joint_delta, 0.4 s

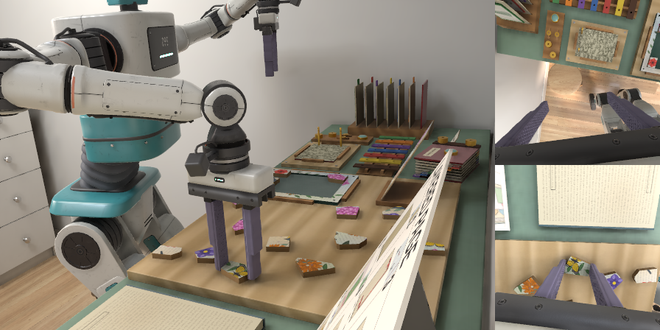R joints 95 85 -107 104 -92 79 133, 381 -475 836, 0 0 -100, -91 42 0, 51. L joints 110 69 -83 114 -72 110 -132, 370 328 1054, 0 0 -100, 0 -100 0, 128. Torso joints 330. Base. Camera 518 -1116 1203, -16 94 -30, 99 15 -7

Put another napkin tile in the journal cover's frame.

R521486528518513547436490
